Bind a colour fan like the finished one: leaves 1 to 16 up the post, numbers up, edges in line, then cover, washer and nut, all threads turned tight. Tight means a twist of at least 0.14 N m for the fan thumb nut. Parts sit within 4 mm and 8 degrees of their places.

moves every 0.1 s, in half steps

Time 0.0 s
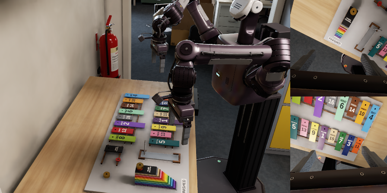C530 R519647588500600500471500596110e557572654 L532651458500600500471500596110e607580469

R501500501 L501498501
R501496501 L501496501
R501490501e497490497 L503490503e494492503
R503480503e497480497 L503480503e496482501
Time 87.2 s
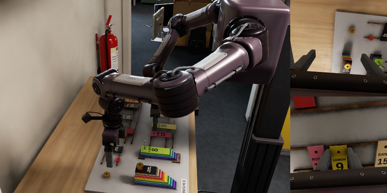C530 R518711552500600500511500599039e545600609 L477673453500600500511500599110e522578400

R493444468499500499500
R485444435496500496500e460490467
R479452415496500496500e450496448
R478458408496500496500e453502440
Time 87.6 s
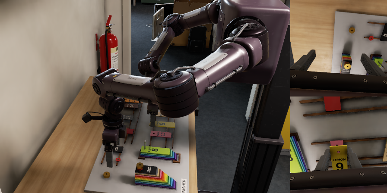C530 R514698537502600497511503599039e538598604 L477673453500600500511500599110e522578400

R479462407494500494500e457504435
R478464408494500494500e460502433
R478468408493500496500e462502427
R478474408493500496500e467500425
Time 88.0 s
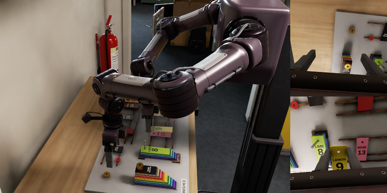C530 R509692518506600493512506599039e529599589 L477673453500600500511500599110e522578400

R479486415493500496500
R484498428494500497500
R490510453
R495516476
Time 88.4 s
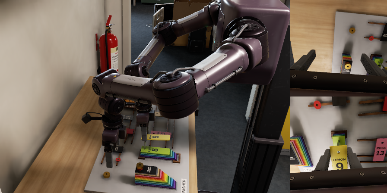C530 R505692502509599490512509599039e526600575 L477673453500600500511500599110e522578400

R501514493
R503508500
R500506503
R501506501
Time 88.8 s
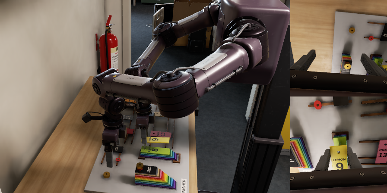C530 R505694501508599489512510599039e526601573 L477673453500600500511500599110e521578400

hold
hold
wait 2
R501502504
R500506506499498499500
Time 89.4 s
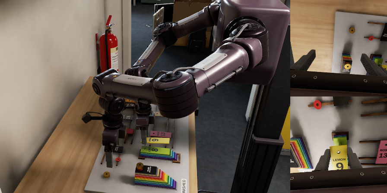C530 R505694501508599489512510599039e526601573 L477673453500600500511500599110e522578400

R500514503
R501522501503500503500
R503540503513500510500
R503554500521500515500
